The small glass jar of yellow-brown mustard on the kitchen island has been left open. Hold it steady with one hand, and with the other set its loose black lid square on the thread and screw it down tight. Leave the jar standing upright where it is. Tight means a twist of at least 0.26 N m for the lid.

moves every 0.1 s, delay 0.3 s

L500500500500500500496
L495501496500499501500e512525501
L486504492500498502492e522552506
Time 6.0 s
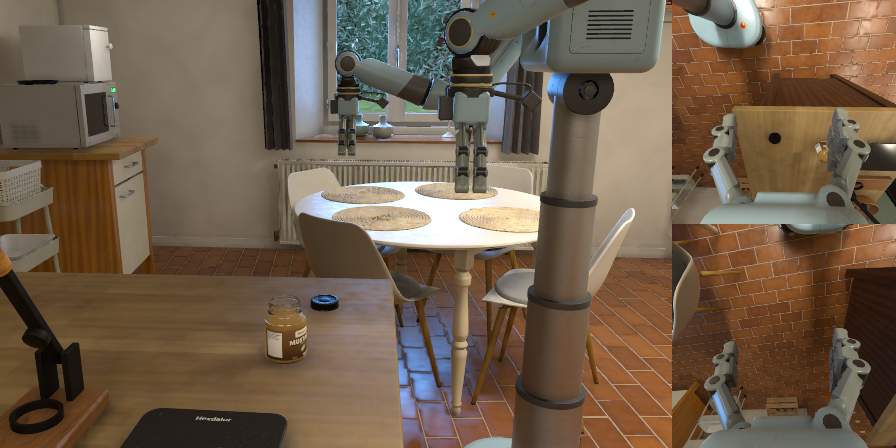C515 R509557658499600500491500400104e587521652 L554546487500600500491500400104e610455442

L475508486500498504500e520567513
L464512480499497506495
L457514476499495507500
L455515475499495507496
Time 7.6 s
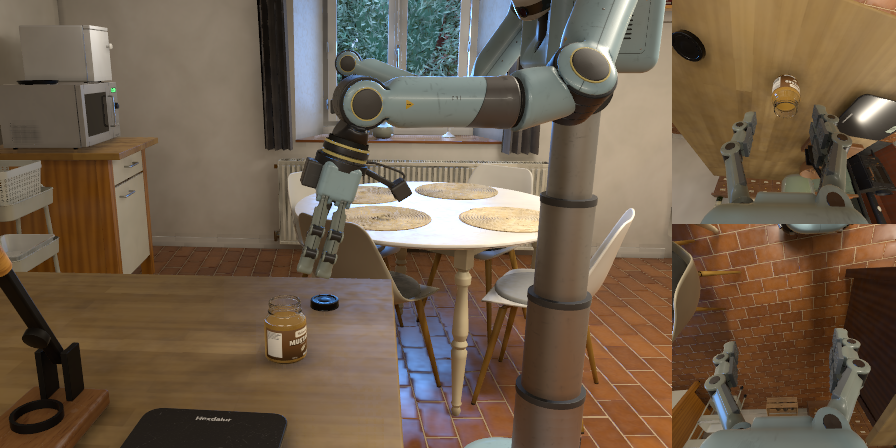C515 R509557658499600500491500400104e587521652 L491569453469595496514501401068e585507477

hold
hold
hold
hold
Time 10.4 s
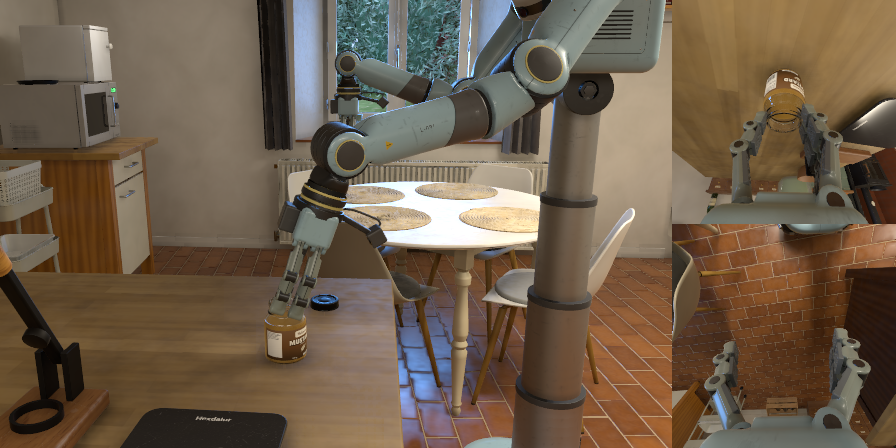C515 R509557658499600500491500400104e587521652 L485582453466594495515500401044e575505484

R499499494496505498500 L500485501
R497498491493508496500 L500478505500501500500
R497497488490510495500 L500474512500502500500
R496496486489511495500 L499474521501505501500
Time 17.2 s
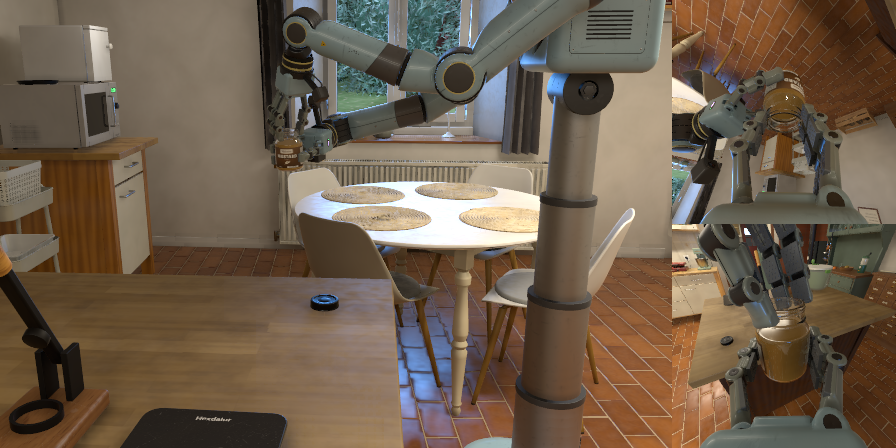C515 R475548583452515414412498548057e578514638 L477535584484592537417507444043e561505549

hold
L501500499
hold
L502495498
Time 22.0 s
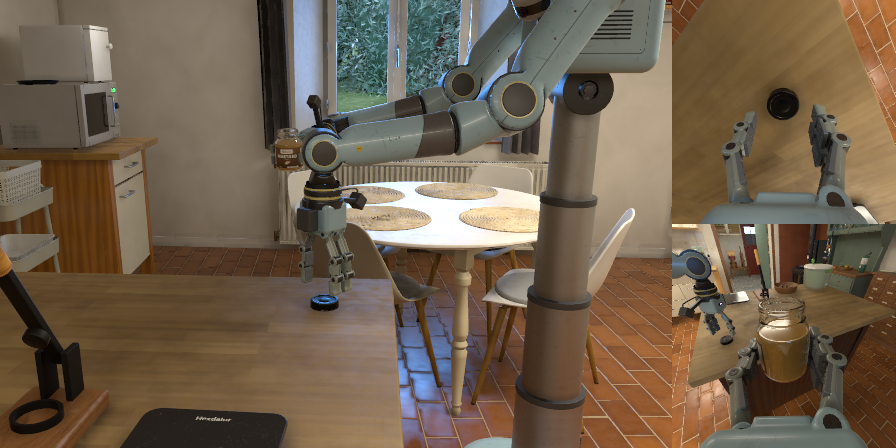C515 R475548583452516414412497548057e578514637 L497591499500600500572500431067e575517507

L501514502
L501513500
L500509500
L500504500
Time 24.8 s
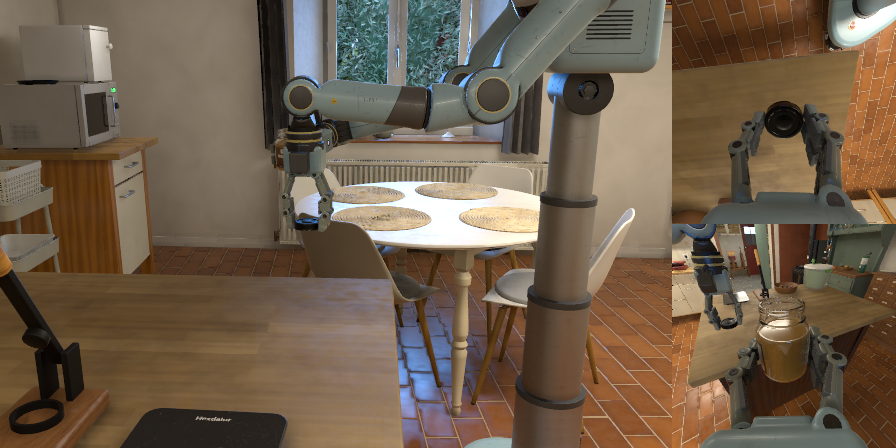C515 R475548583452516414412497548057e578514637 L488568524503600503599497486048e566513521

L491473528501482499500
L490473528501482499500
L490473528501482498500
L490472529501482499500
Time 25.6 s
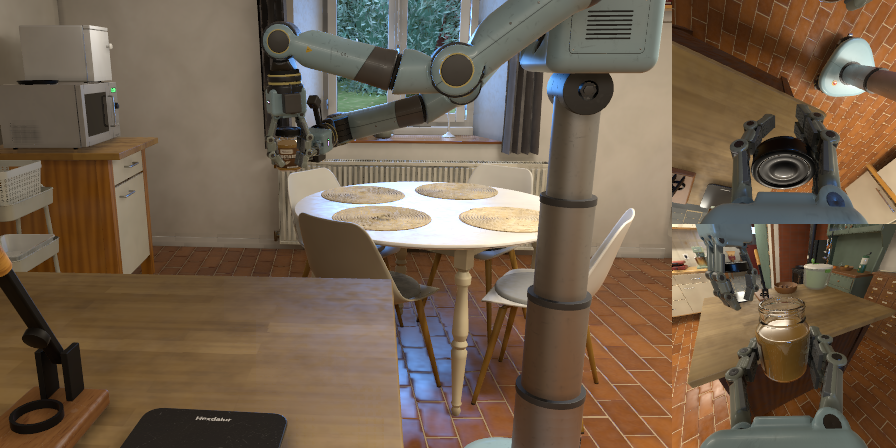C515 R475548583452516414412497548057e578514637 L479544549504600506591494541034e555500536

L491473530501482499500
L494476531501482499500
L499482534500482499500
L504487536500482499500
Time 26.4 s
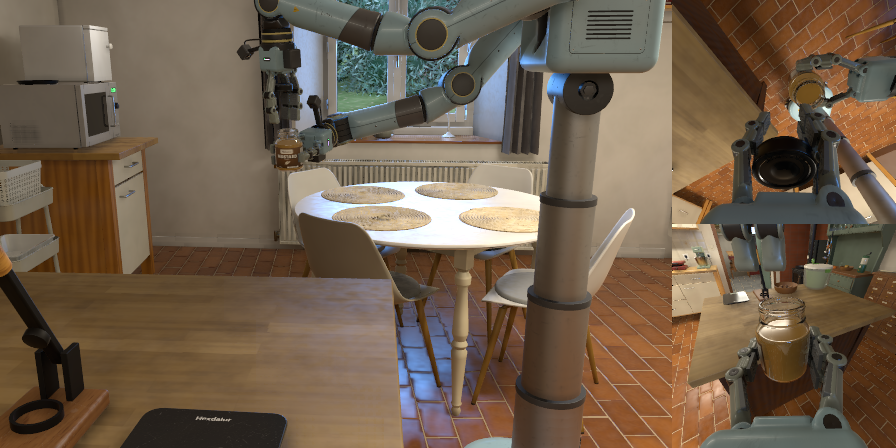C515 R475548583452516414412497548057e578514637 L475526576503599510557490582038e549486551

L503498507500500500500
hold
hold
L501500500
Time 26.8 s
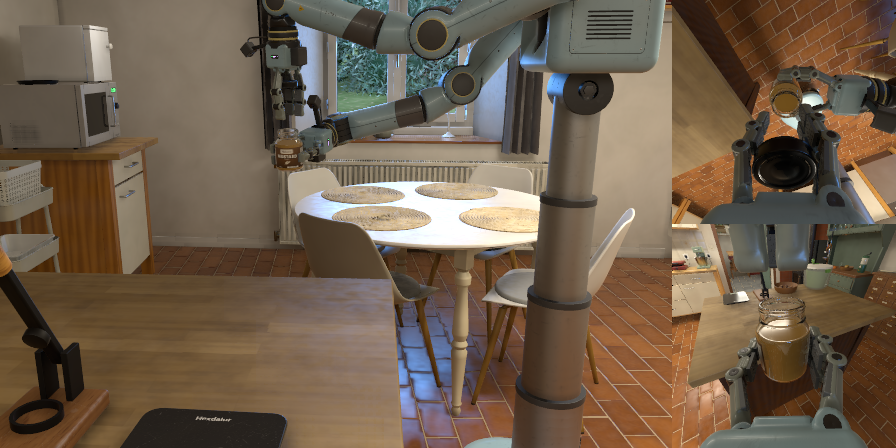C515 R475548583452516414412497548057e578514637 L477525582503599510552490585038e550486555

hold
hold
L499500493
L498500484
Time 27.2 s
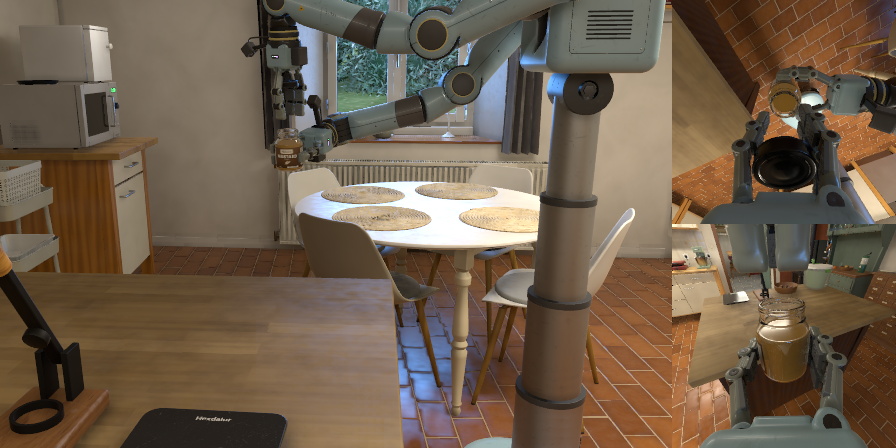C515 R475548583452516414412497548057e578514637 L477525582503599510552490585038e550486555

L497502474
L496504467
L498508462
L501513460
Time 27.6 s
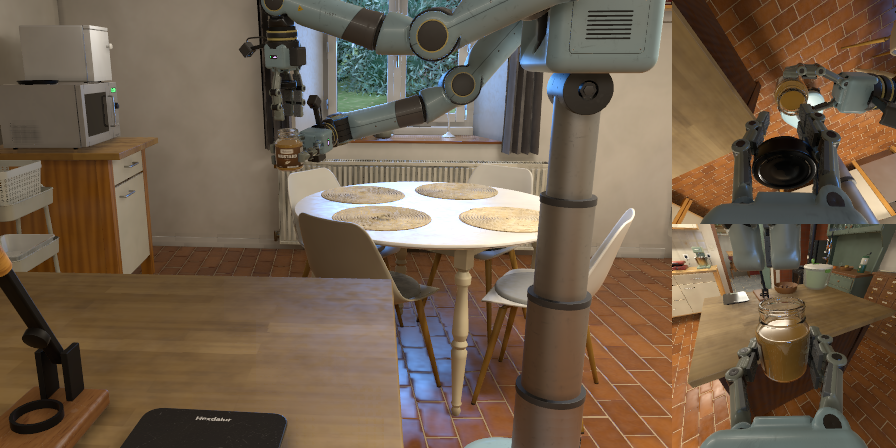C515 R475548583452516414412497548057e578514637 L476526576503599510552490585038e550487551

L507519460
L511523463499500500500
L513526465494501503500
L514527466490502507500
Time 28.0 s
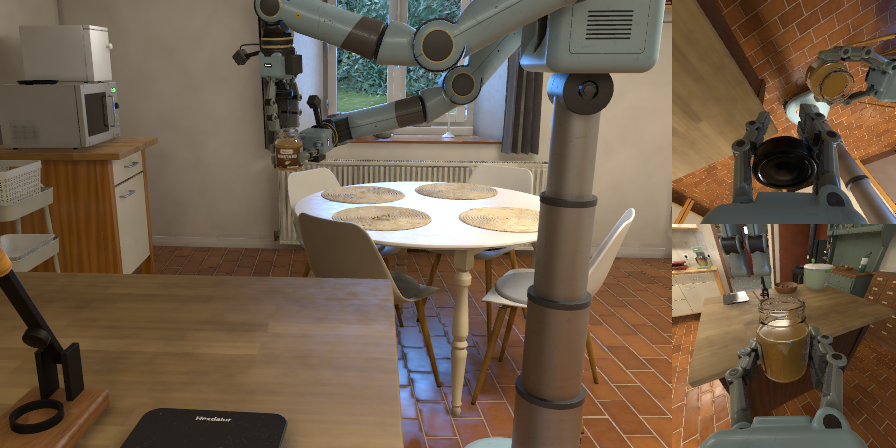C515 R475548583452516414412497548057e578514637 L476532559503599511552489585038e551494541

L515527466488503509500
L515527466487504509500
L514528466487504509500
R500499500 L514528466487503509500
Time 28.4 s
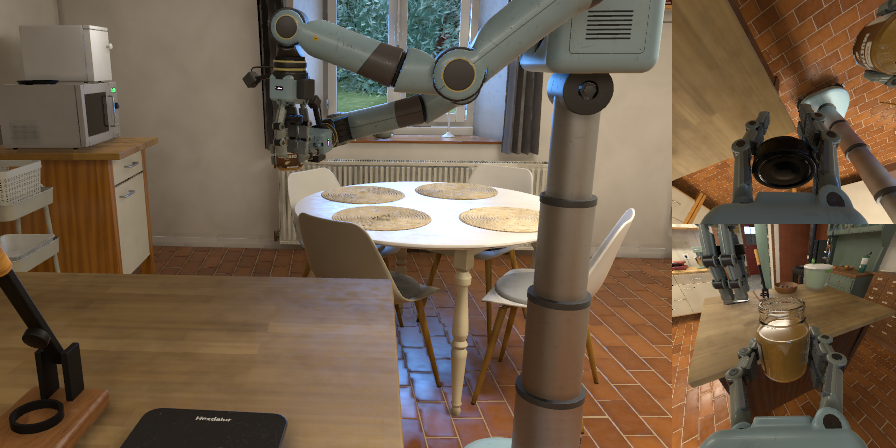C515 R475548583452516414412497548057e578514637 L482544544494600499554504584038e561508536

L514527466487503509500
L514526466487503509500
L514526466487503510500
L514527466487504510500
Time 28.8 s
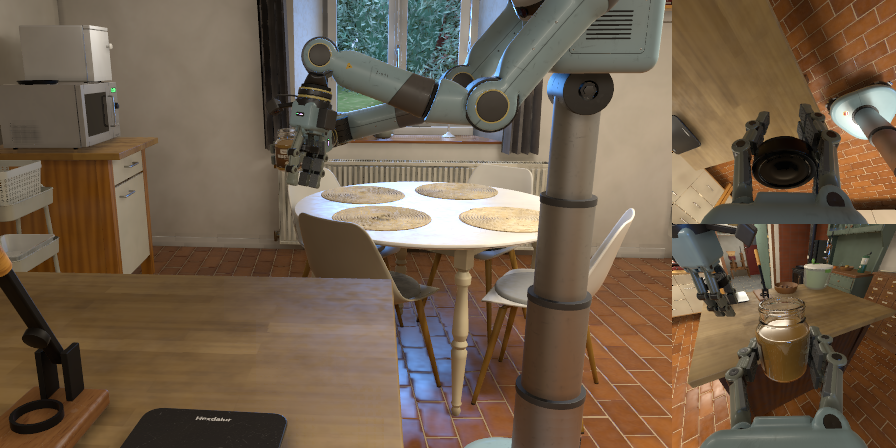C515 R475548583452516414412497548057e578514638 L488556529480596481557527578038e576521532

L514527466487504509500
L514526466487503509500
L514526467487503510500
L514527467487503510500
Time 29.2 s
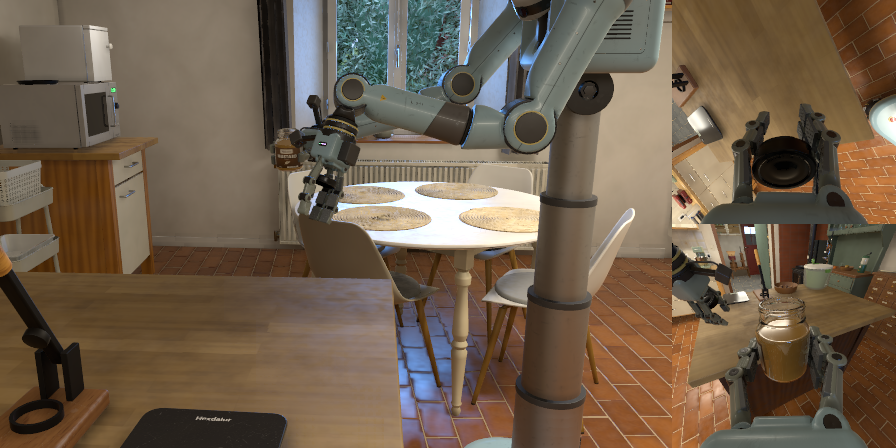C515 R475548583452516414412497548057e578514638 L493568514466587465555549567038e592529527

L513527469488503509500
L512526472489503509500
L509526480492503507500
L505524489495502504500
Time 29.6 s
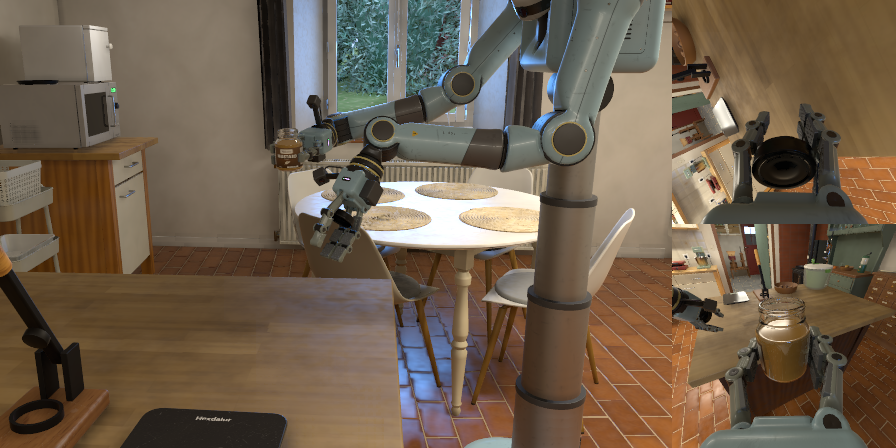C515 R475548583452516414412497548057e578514638 L499580499452573451549568554038e606533521

L502519495497500502500
L501514499
L501507500
L501502500
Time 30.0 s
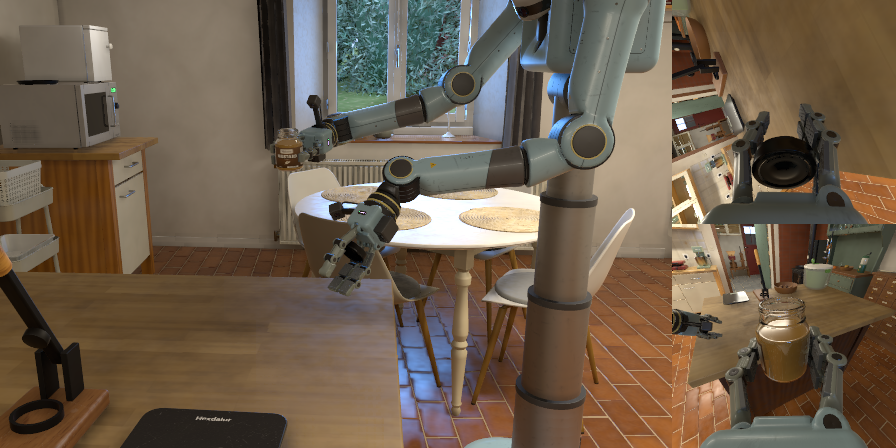C515 R475548583452516414412497548057e578514638 L502590493446564446546576546038e610533519

hold
hold
L501500500500500500520
hold
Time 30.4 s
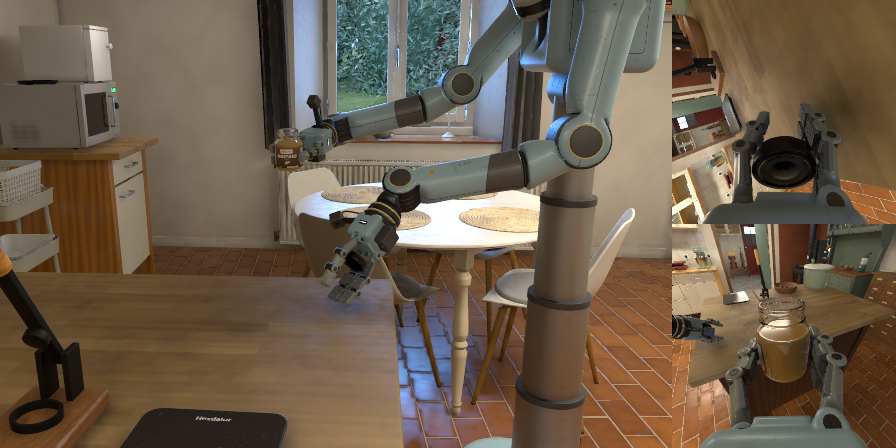C515 R475548583452516414412497548057e578514638 L502592493446564446545577546038e609533519

hold
R501499500 L500499500
hold
hold
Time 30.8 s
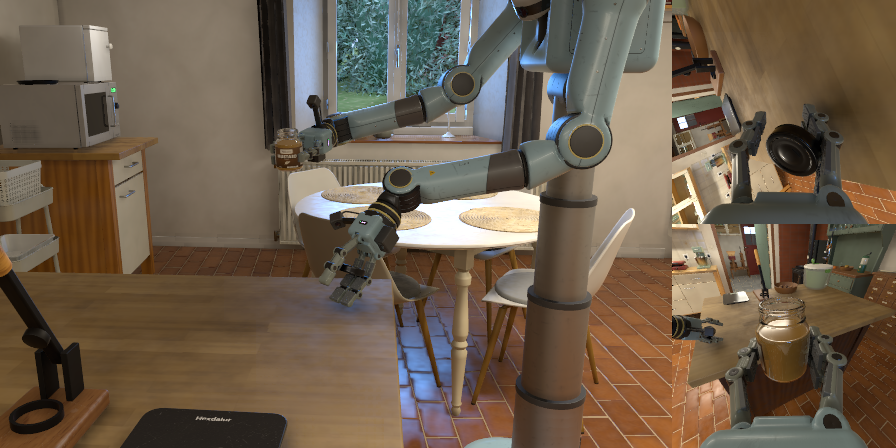C515 R475548583452516414412497548057e578514638 L502592493446564446545577546058e609533519

hold
hold
L503500502501500499500
L504500504502500498500
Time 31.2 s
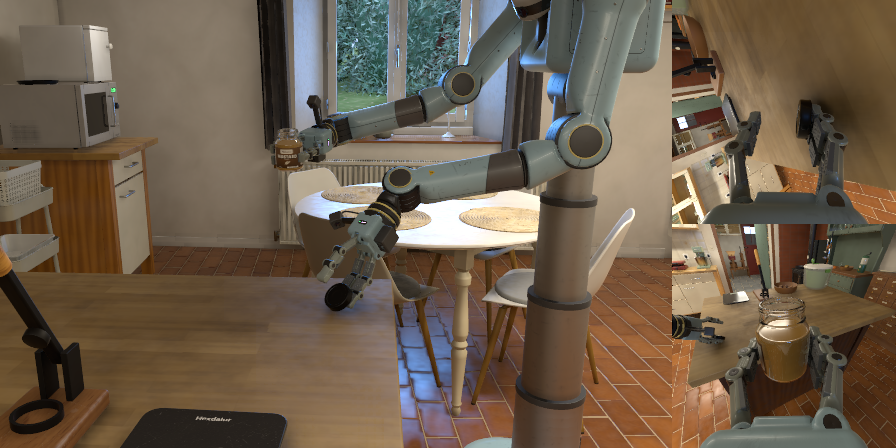C515 R475548583452516414412497548057e578514638 L502592493446564446545577546058e609533519

L506500506504500496500
L508500508505500495500
L510501509506500494500
L511502511506500494500
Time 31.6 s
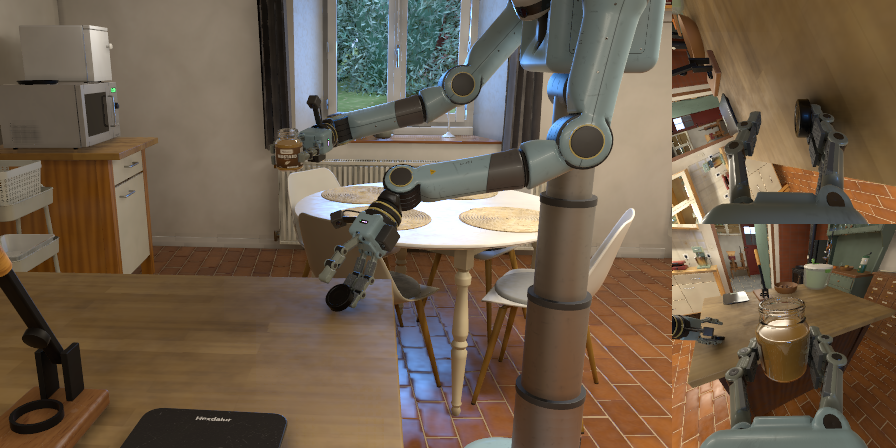C515 R475548583452516414412497548057e578514637 L503592495448568448548573548058e610533519

L511502510506500494500
L510501509506500494500
L506500506504500496500
hold
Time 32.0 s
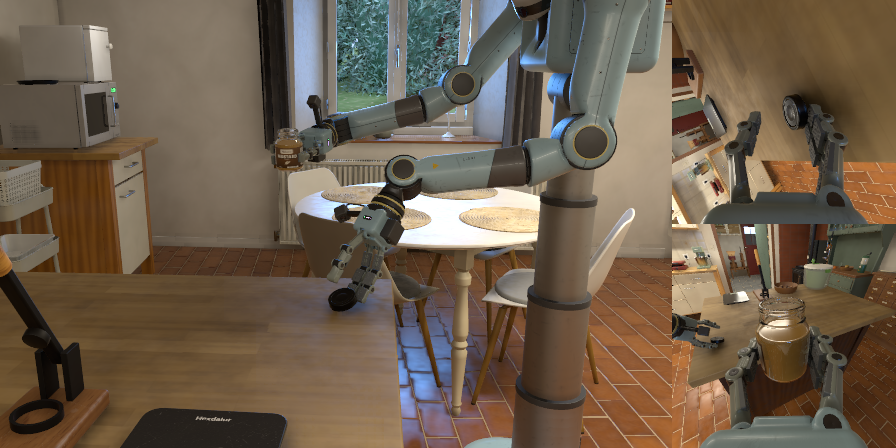C515 R475548583452516414412497548057e578514637 L508593499455577454554564554058e612533519

hold
hold
L500498499503500498500
L500496499505500495503
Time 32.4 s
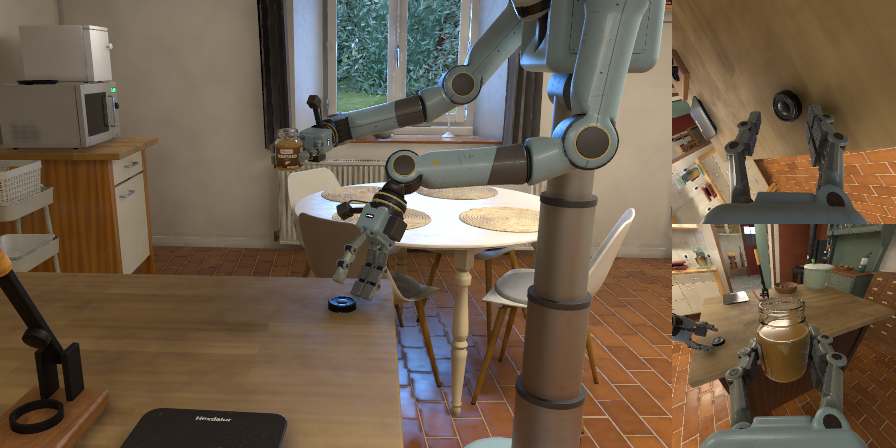C515 R475548583452516414412497548057e578514637 L509593500458580457556560556058e612533519

L499494499508500492500
L499495499511500489504
L497495497512500487500
L497496497513500487500
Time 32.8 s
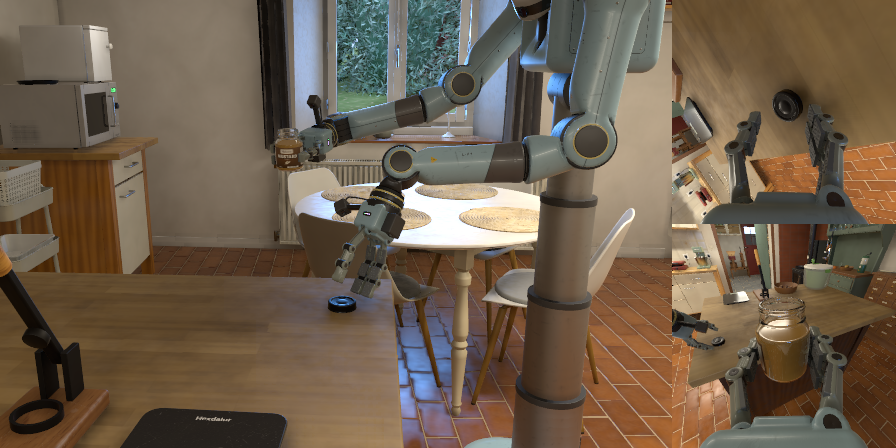C515 R475548583452516414412497548057e578514637 L509592500463585463560552561061e609533516

L496497497513499487500
L495498496513499487503
L495499495513500488500
L496500496512500489500
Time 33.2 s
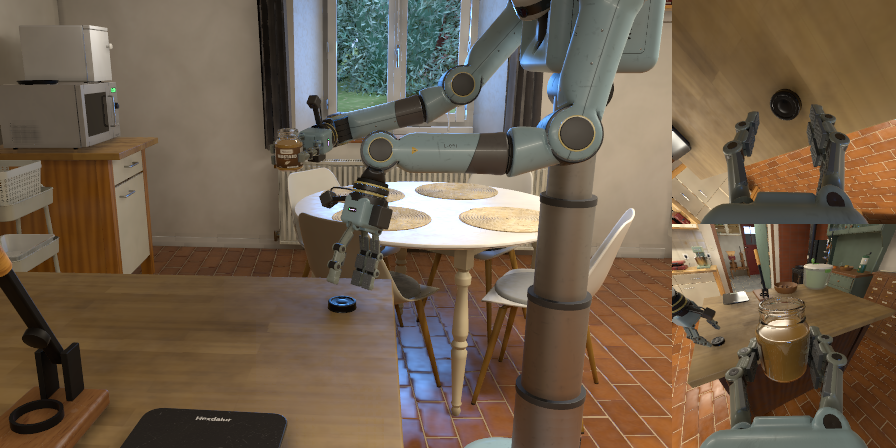C515 R475548583452516414412497548057e578514637 L507591499481596481568527568062e598529508

L497501497509500491500
L498500498506500494500
L500499500503500497500
L501499500
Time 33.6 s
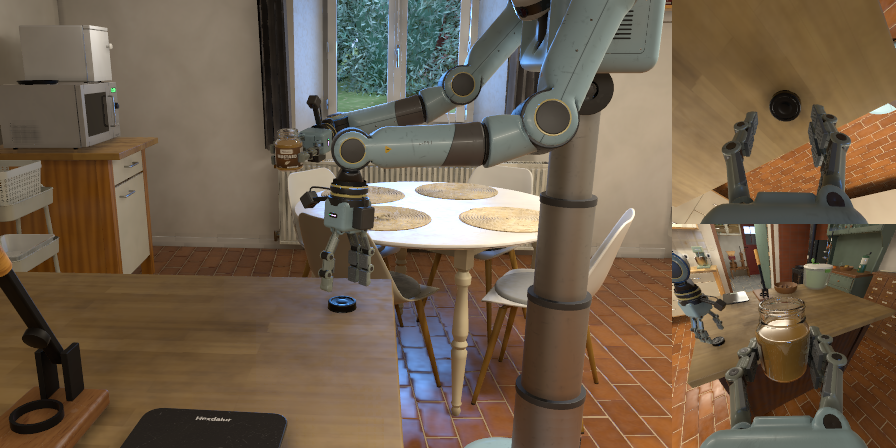C515 R475548583452516414412497548057e578514637 L505591497497600497571504571065e586522504

hold
hold
L501505501
L502511502
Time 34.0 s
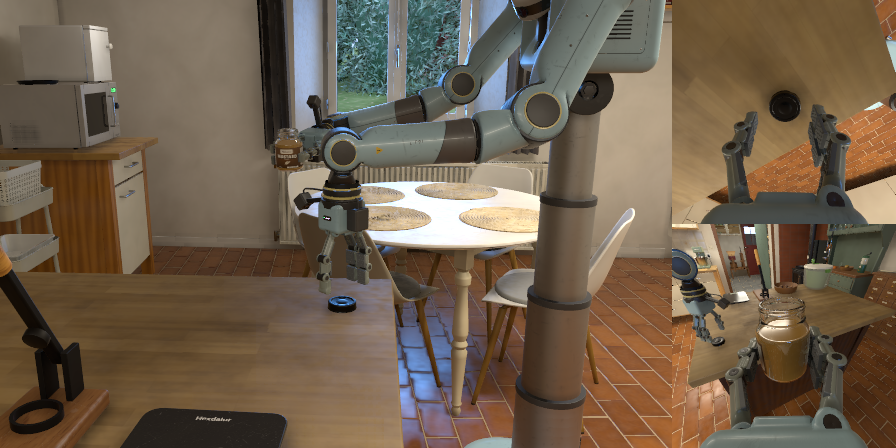C515 R475548583452516414412497548057e578514637 L505591497500600500571500571065e584521503

L502515501
L501515501
L500513501
L500509500
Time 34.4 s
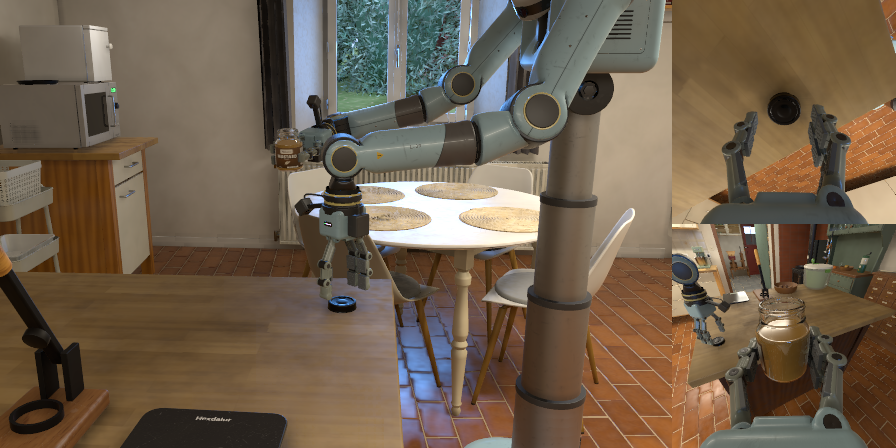C515 R475548583452516414412497548057e578514637 L505595498500600500571500571065e583521504

L501504500
hold
hold
L500499499500500500473
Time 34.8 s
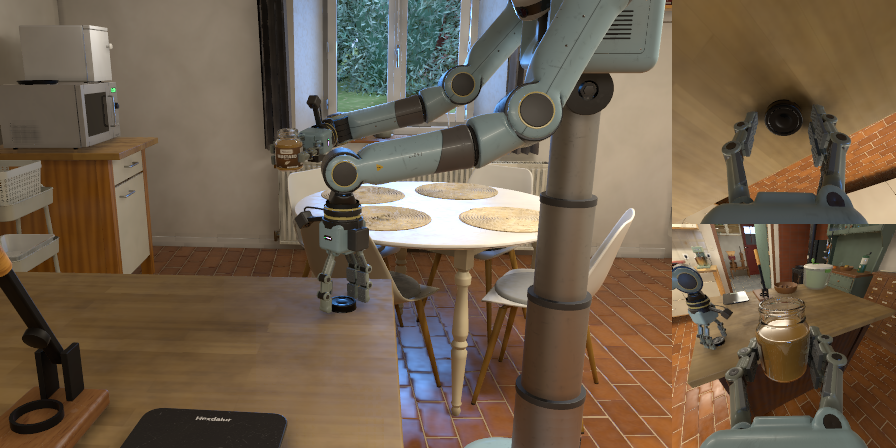C515 R475548583452516414412497548057e578514637 L505600498500600500571500571065e582521506

hold
hold
hold
hold
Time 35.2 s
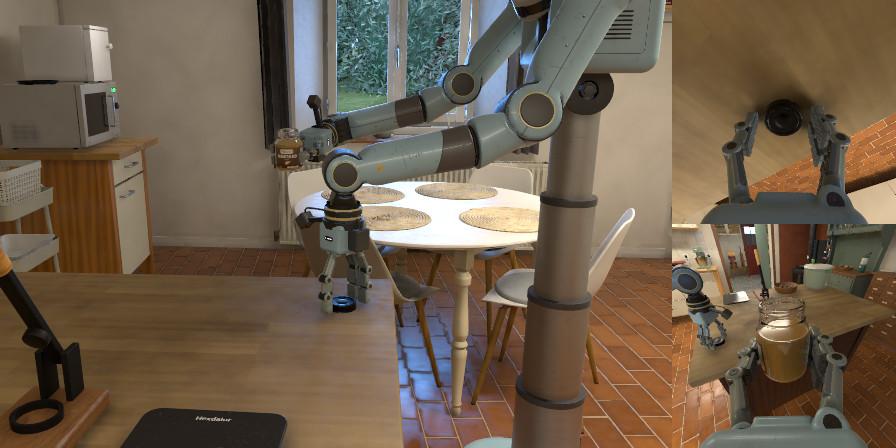C515 R475548583452516414412497548057e578514637 L505600498500600500571500571055e582521505

hold
hold
hold
L500489502
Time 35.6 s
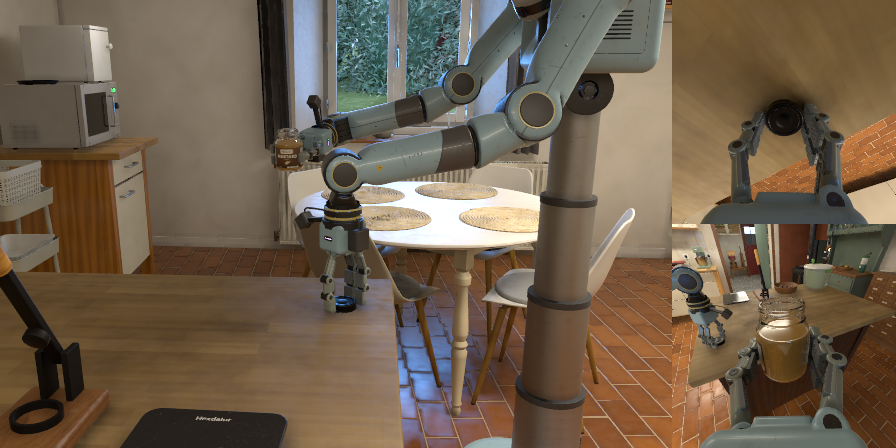C515 R475548583452516414412497548057e578514637 L505600498500600500571500571048e582521505

L499478505500499500500
L495468513501498500500
L490462522501497499500
L486461531501497499500
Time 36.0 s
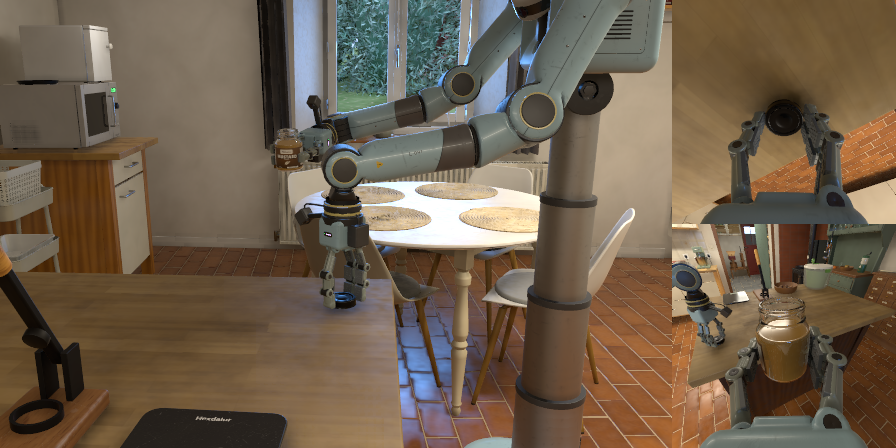C515 R475548583452516414412497548057e578514637 L505595499500600500570500571048e583521505

L483463537502497499500
L482464539502497499500
L482464538501497499500
L483464538501497499500
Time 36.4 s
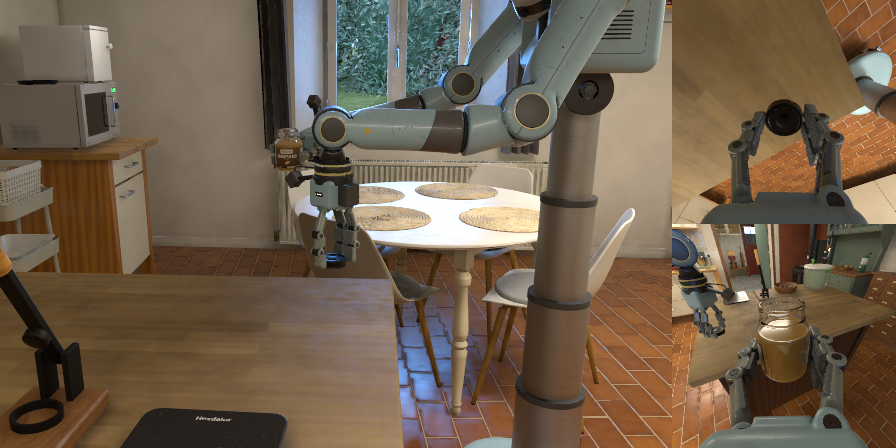C515 R475548583452516414412497548057e578514637 L499579511500600502567498574048e579520510

L483465539502497499500
L482465538502497499500
L482465538502496500500
L483464538502496500500
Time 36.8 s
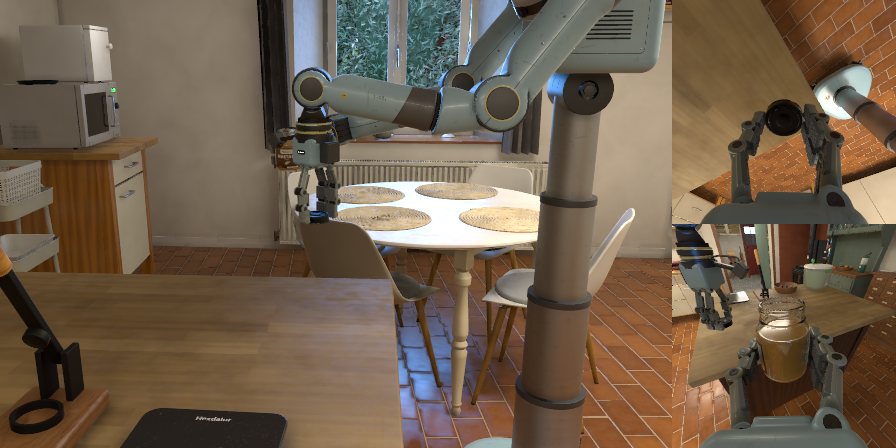C515 R475548583452516414412497548057e578514637 L491563527502600504564496577048e570516522

L484465537501497499500
L483464537501497500500
L482464538502497500500
L482465538502497500500
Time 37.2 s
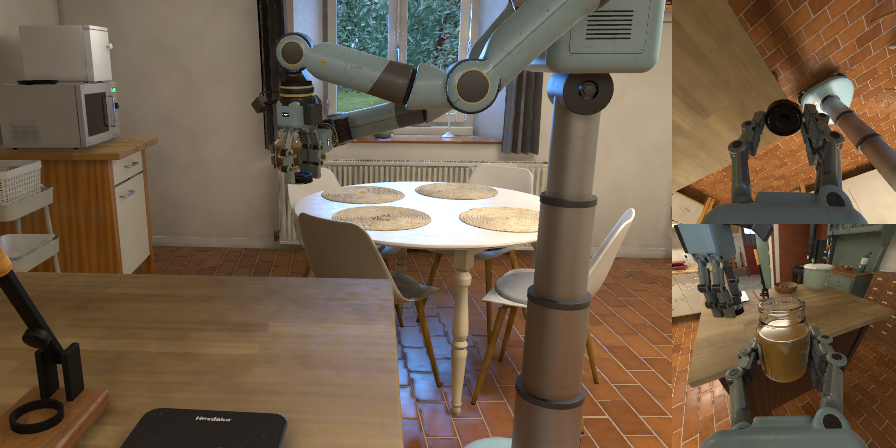C515 R475548583452516414412497548057e578514637 L484548544503600506559494580048e560507533

L484466538502497500500
L491471542502497500500
L497477545502497500500
L503486541501497500500
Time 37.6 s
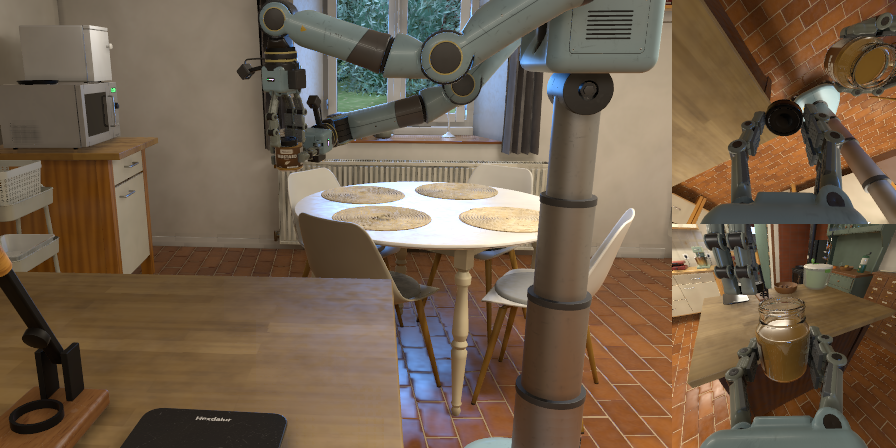C515 R475548583452516414412497548057e578514637 L476533560503600508555492583048e551493543

L506492534501498500500
L506496524
L505497516
L503499508
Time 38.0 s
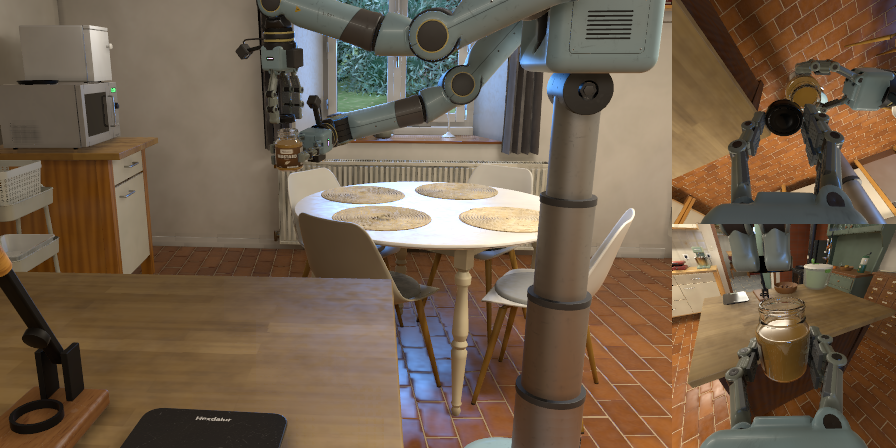C515 R475548583452516414412497548057e578514637 L476526578503599510552490585048e550486552

hold
hold
hold
L500504501
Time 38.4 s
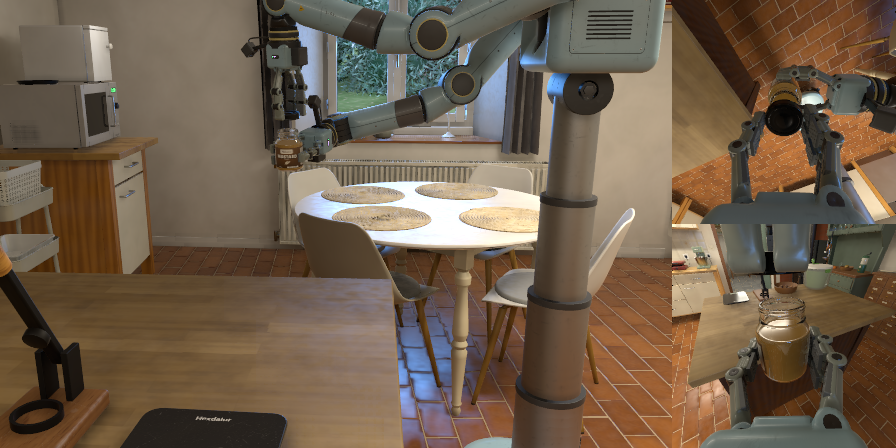C515 R475548583452516414412497548057e578514637 L477525582503599510552490585048e550486555

L500509503
L500511503
L500510503
L501506501
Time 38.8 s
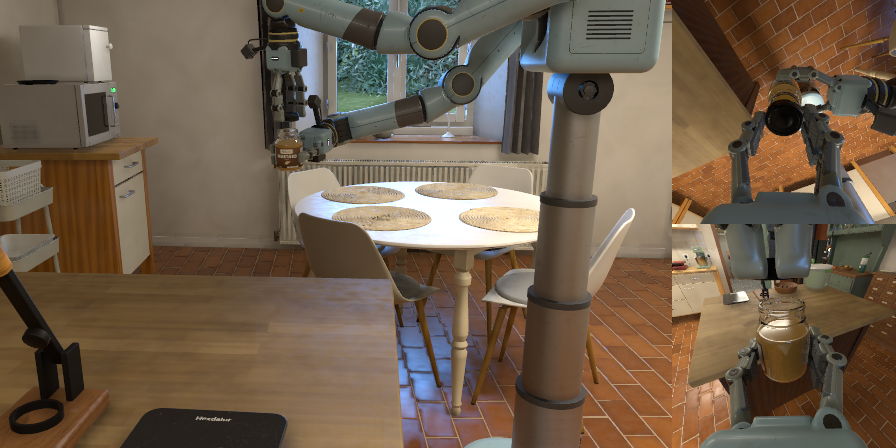C515 R475548583452516414412497548057e578514637 L477527583503599510552490585048e550485555

L501502500
hold
L501499500
hold
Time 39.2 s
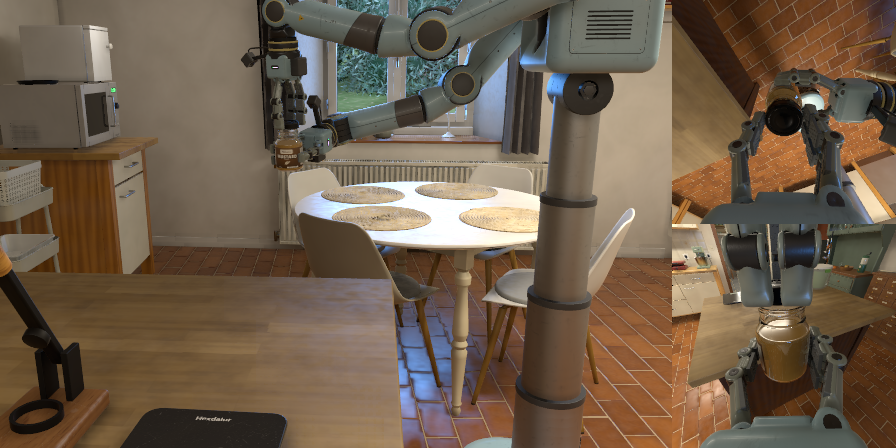C515 R475548583452516414412497548057e578514637 L477530584503599510552490585048e551486555

L501500500
L501501501
L501502501
L501503500
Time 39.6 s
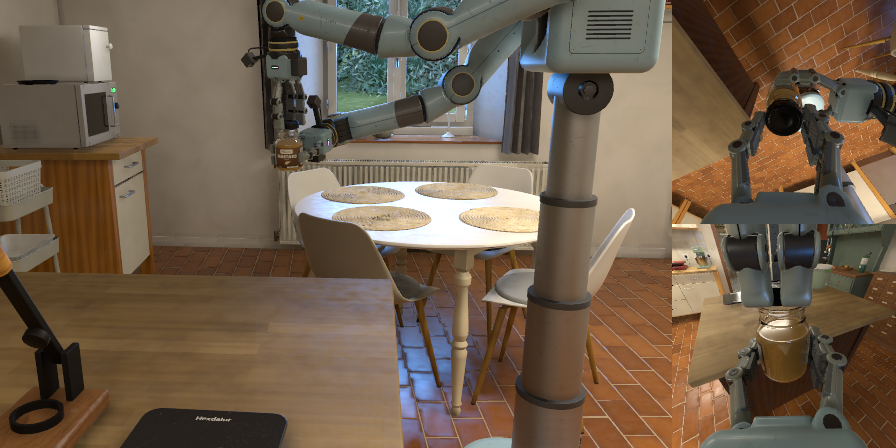C515 R475548583452516414412497548057e578514637 L477531584503599510552490585048e551486555

L501503500
L501503500
hold
hold
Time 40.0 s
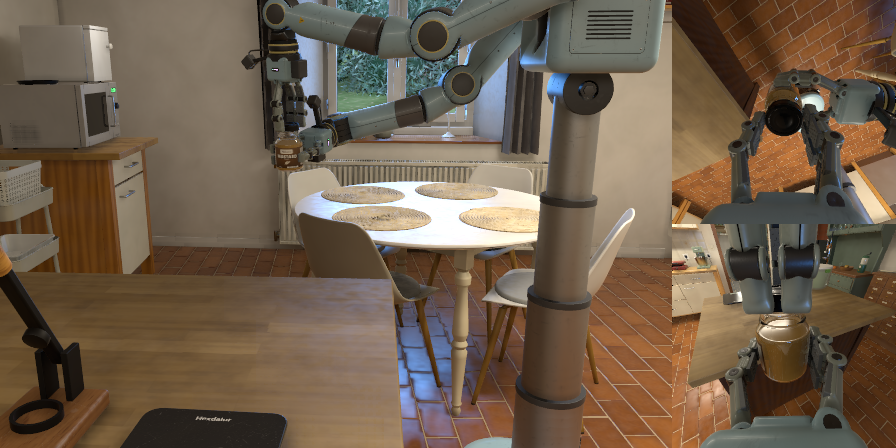C515 R475549583452516414412497548057e578514637 L477532584503599510552490585048e551486555

hold
L501498500
L501496500
L501495500
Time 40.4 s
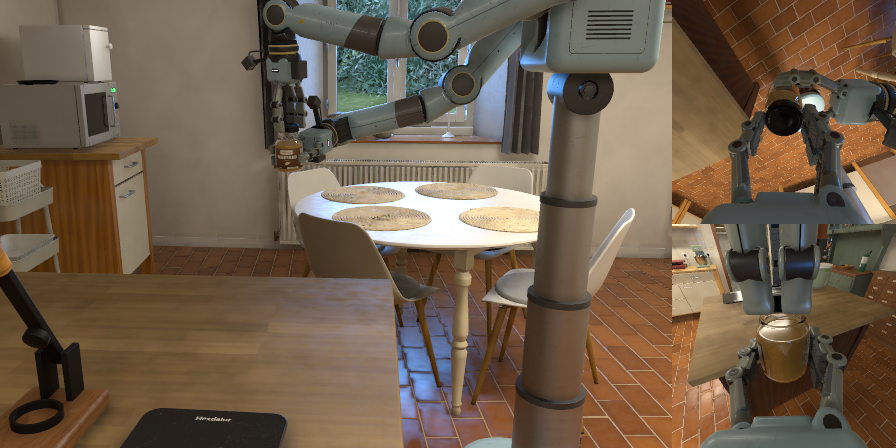C515 R475549583452516414412497548057e578514637 L477532584503599510552490585048e551486555

L501495500
hold
hold
hold
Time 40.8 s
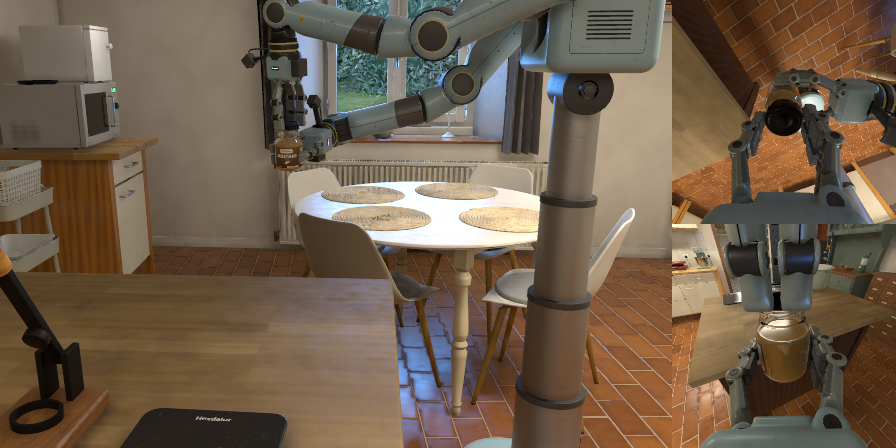C515 R475548583452516414412497548057e578514637 L477530584503599510552490585048e551486555

L500500499
L500501499
L501502499
L501503500
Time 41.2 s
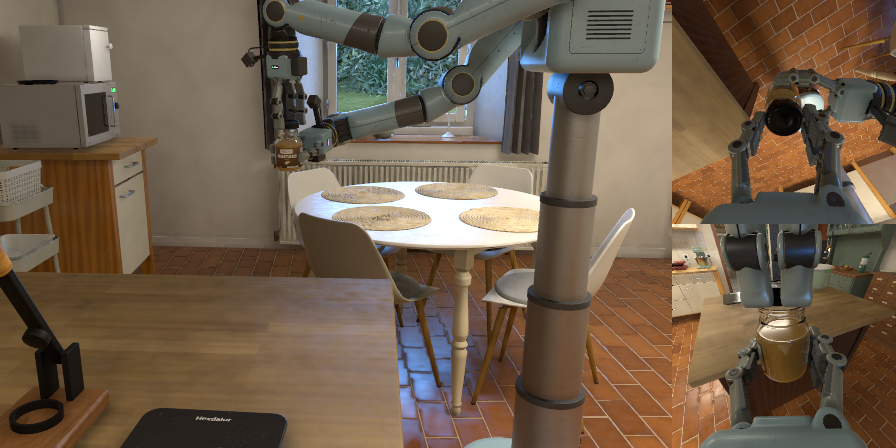C515 R475548583452516414412497548057e578514637 L477530584503599510552490585048e550486555

L501504500
L501503500
hold
hold
